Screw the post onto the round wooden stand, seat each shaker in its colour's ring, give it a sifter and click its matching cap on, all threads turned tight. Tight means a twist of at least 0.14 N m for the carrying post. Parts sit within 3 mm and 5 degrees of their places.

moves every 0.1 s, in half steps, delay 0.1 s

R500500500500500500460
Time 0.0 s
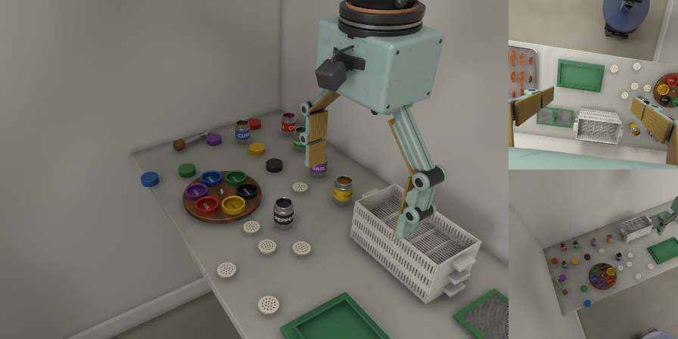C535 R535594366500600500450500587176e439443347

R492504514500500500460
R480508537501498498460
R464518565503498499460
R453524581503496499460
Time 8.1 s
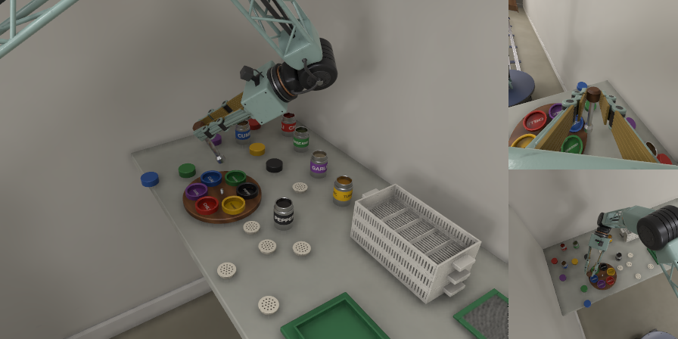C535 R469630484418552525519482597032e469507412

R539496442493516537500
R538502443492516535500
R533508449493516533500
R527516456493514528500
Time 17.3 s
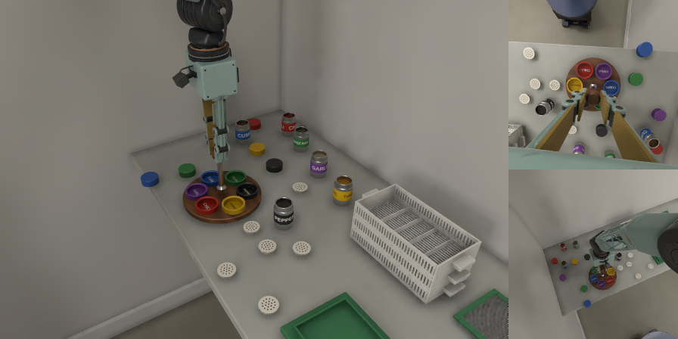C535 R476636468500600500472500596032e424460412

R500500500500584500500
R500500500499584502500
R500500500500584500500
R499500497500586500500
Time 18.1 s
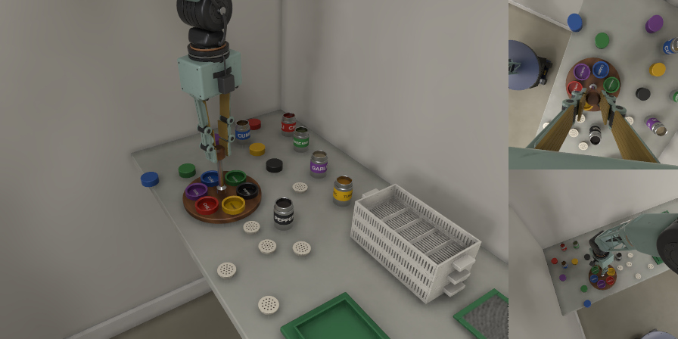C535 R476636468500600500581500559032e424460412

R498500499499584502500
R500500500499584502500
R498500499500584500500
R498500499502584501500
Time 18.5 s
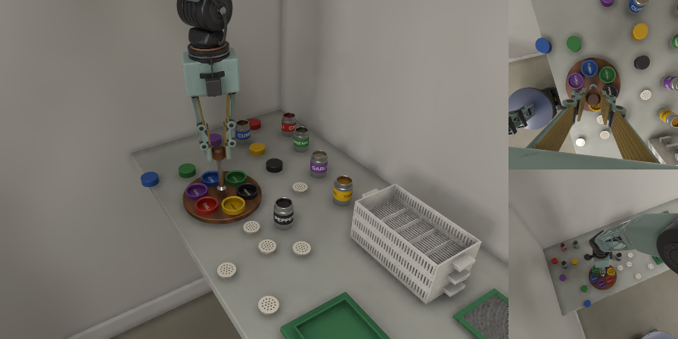C535 R476636468500600500600500502032e424460412

R498500499502580501500
R498500499500554500500
R498500499499522502500
hold
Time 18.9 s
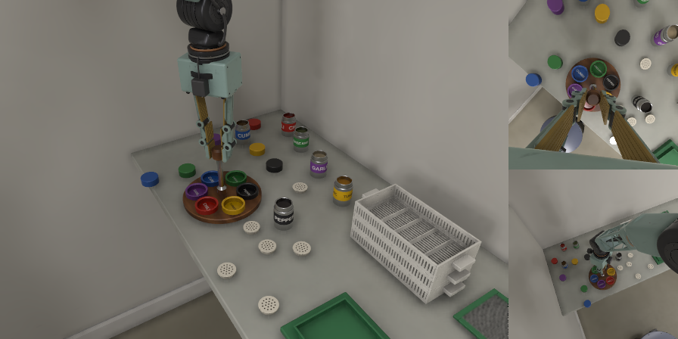C535 R476636468501600500590500457032e424460412

hold
R497500501500500500513
hold
hold
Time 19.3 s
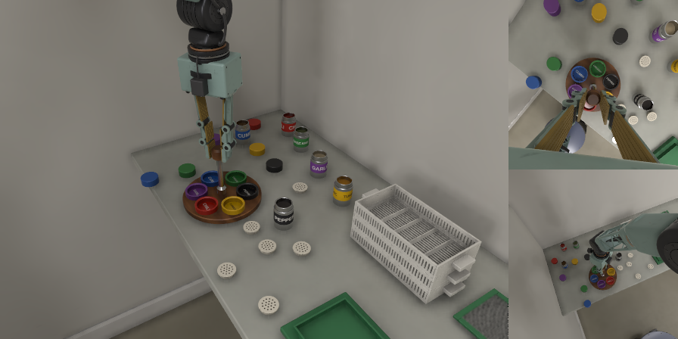C535 R476636468501600500590500456038e424460412

hold
R502500501499496502500
R500500500499470502500
R501500498500438500500
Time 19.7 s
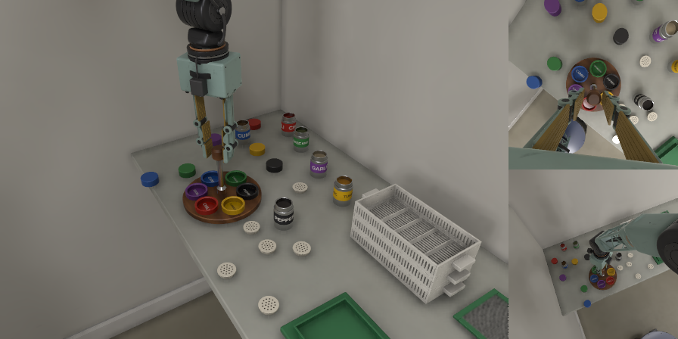C535 R476636468500600500591500459045e425460412

R500500500500420500500
R500500500500416500500
R500502500500416500500
R500500500500416500500
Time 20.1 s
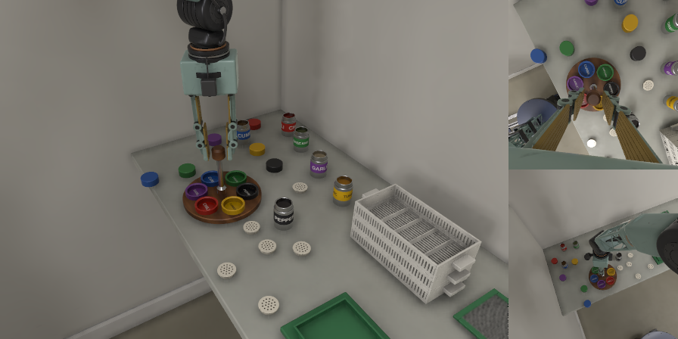C535 R476636468500600500599500514045e425460412

R500500500500418500500
R500500500500418500500
R500500500500418500500
R500500500500416500500
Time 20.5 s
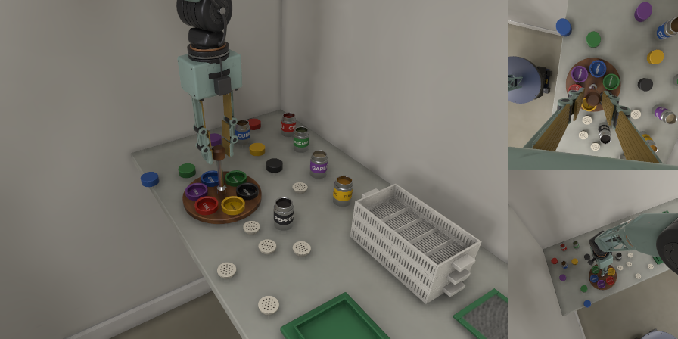C535 R476636468500600500574500568045e424460412

R500500500500416500500
R500500500500416500500
R500500500500418500500
R500500500500418500500
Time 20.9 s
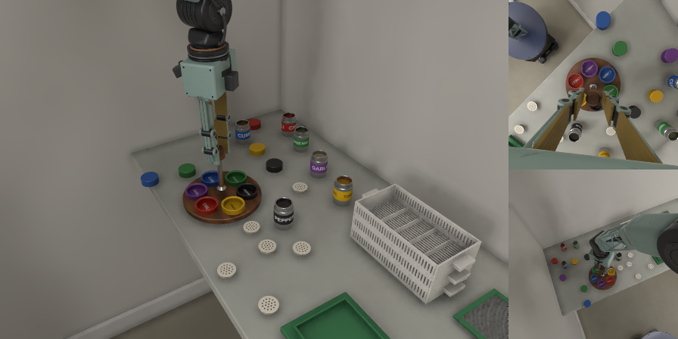C535 R476636468500600500521500598045e424460412

R500500500500418500500
R500500500500416500500
R500500500500416500500
R500500500500416500500
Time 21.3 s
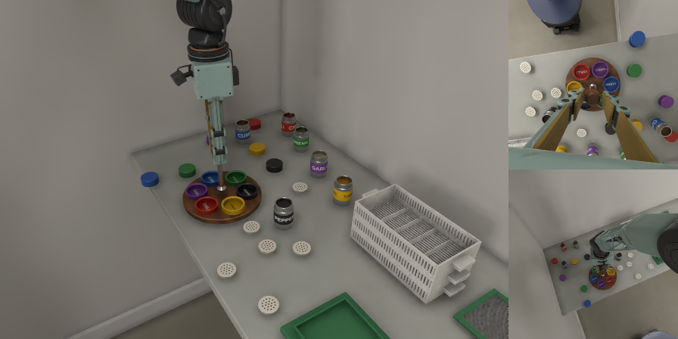C535 R476636468500600500463500593045e425460412

R500500500500418500500
R500500500500418500500
R500500500500418500500
R500500500500416500500
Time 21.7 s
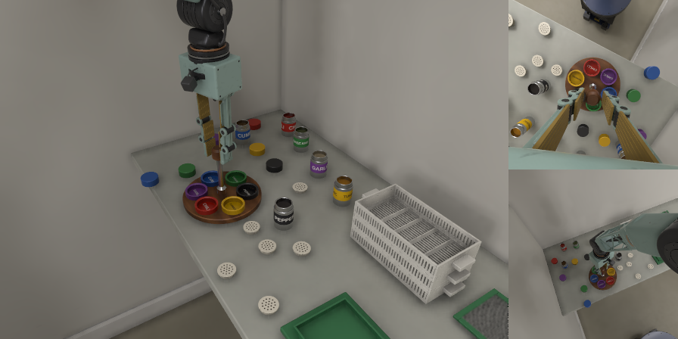C535 R476636468500600500417500555045e425460412

R500500500498416499500
R500500500498416499500
R500500500500416500500
R500500500500418500500
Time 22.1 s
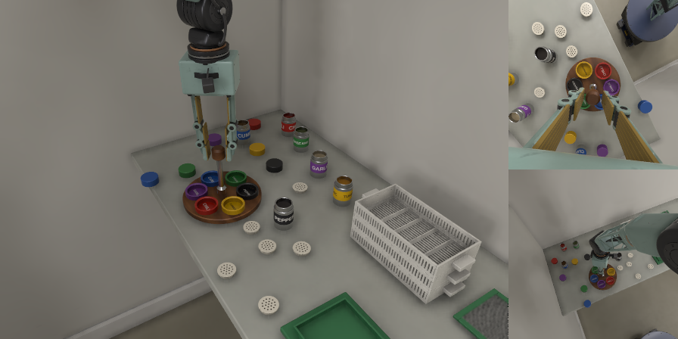C535 R476636468500600500400500490045e424460412

R500500500500418500500
R500500500500416500500
R501500498500416500500
R500500500500418500500
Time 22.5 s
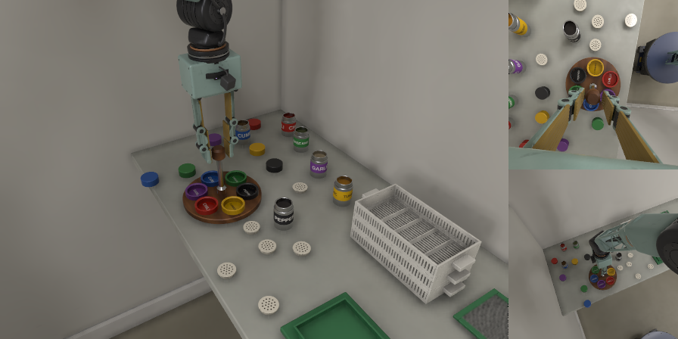C535 R476636468500600500419500441045e425460412

R499500502500418500500
R500500500500418500500
R500500500500416500500
R500500500500416500500
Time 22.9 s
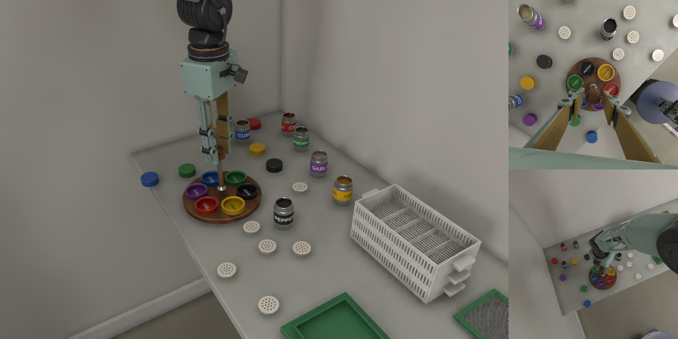C535 R476636468500600500467500406045e424460412

R500500500500418500500
R500500500500418500500
R500500500500418500500
R500500500500426500500
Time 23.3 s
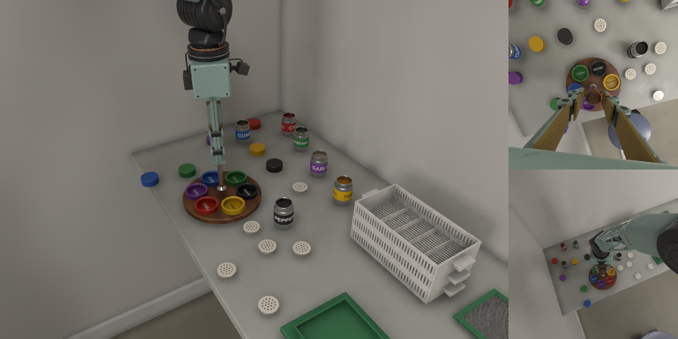C535 R476636468500600500526500403045e424460412

R500500500500456500500
R500500500500486500460
R500500500500500500460
R500500500500502500460
